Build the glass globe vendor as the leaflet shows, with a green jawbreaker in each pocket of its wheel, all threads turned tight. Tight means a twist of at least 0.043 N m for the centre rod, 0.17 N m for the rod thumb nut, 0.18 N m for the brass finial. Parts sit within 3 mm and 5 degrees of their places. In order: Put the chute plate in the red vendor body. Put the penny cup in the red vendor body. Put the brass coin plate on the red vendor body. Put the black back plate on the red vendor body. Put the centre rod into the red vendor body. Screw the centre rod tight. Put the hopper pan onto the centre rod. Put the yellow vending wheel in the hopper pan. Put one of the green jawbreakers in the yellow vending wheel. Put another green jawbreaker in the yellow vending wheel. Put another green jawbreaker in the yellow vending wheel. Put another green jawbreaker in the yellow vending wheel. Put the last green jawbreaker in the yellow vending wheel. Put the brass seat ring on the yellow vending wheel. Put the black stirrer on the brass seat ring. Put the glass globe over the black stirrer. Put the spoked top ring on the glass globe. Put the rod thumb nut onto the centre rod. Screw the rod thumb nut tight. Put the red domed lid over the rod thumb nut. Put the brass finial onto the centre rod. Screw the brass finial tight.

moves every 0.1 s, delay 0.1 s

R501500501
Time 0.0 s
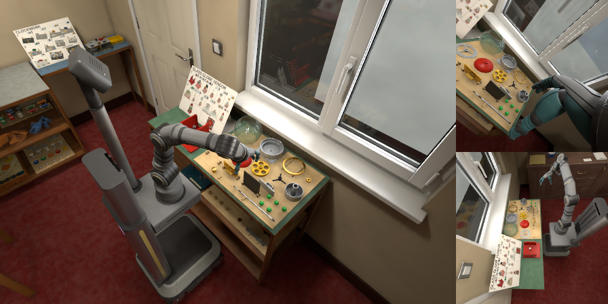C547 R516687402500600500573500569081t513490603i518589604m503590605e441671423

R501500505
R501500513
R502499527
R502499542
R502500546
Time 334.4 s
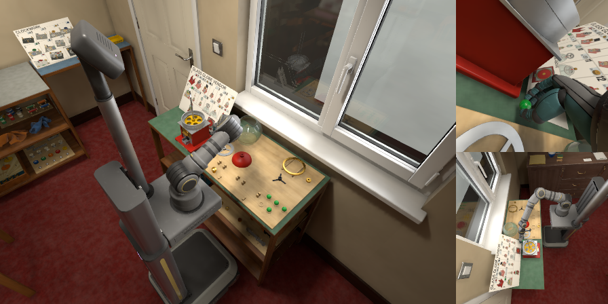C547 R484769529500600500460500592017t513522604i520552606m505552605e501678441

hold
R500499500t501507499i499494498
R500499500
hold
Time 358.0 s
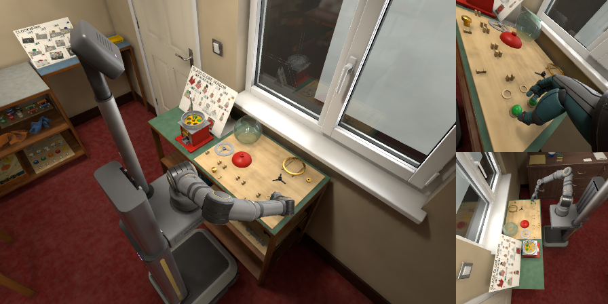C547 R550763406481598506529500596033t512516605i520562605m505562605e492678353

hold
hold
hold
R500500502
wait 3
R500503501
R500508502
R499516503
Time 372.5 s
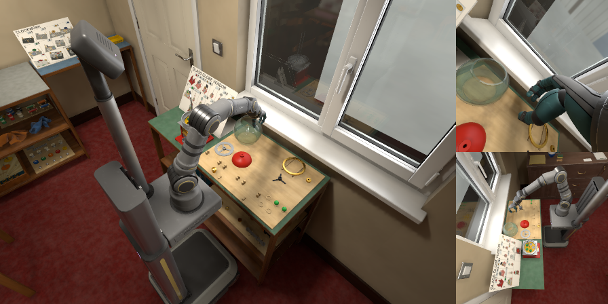C547 R541721492495600505572500569032t513517605i520562605m505562606e482644413

R540525425505501505500
R531526422505501505500
R524528420504500504500
R518532420504500504500
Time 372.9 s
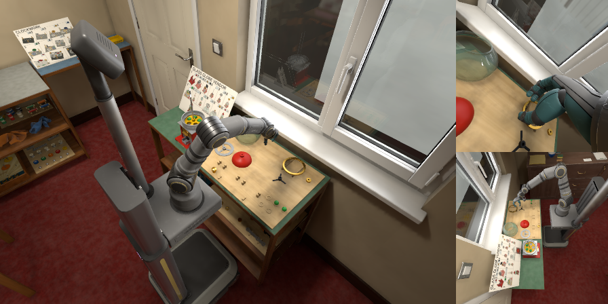C547 R552730469490599510573500569032t513517605i520562605m505562606e488646398

R515535420503500503500
R512538422
R511541424502500502500
R510543425
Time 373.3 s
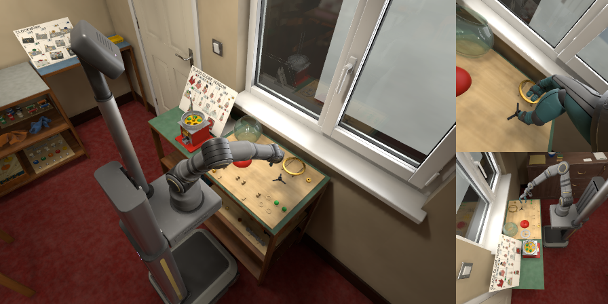C547 R556742444488598513573500569032t513517605i520562605m505562606e492653380

R510545427
R510545433
R508544442
R506537458
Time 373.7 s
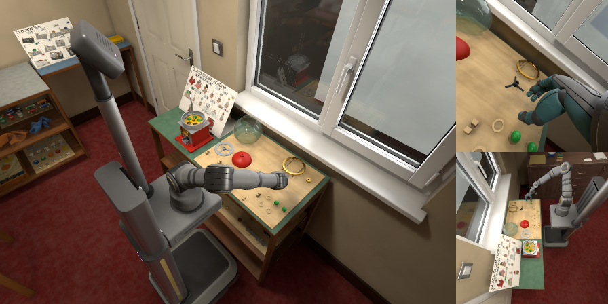C547 R559756422487598515573500569032t513517605i520562605m505562606e493664365

R503527474500500501500
R501516487
hold
hold
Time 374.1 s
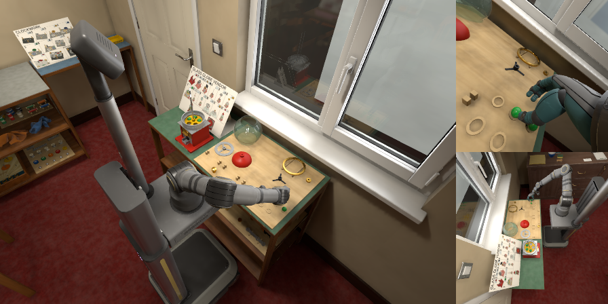C547 R560763415486598515573500569032t513517605i520562605m505562606e494670360

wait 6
R500500501
hold
hold
R500504502
R500508502
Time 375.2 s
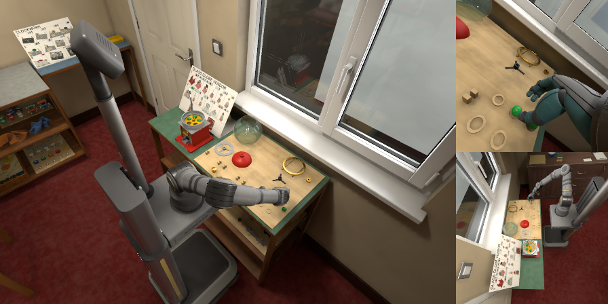C547 R560763415486598515573500569032t513517605i520562605m505562606e494670360

R499516503500500499500
R499522503
R498523503
R498521503
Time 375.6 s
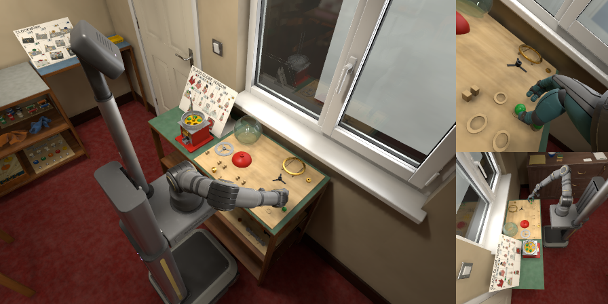C547 R560769416487598515573500569032t513517605i520562605m505562606e497673360

R499515502
hold
hold
hold
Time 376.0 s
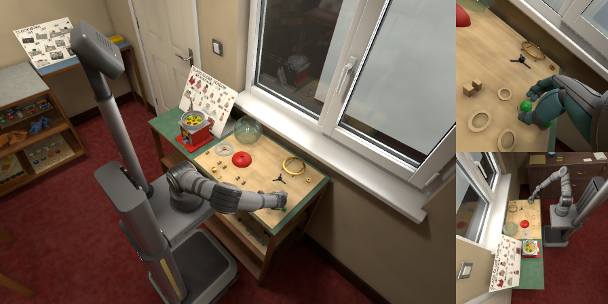C547 R559773416487598515573499569032t513517605i520562605m505562606e498676359

hold
Rt500506500i500494500m500494500
hold
Rt500506500i500494500m500494500
Rt500505500i500494500m500494500
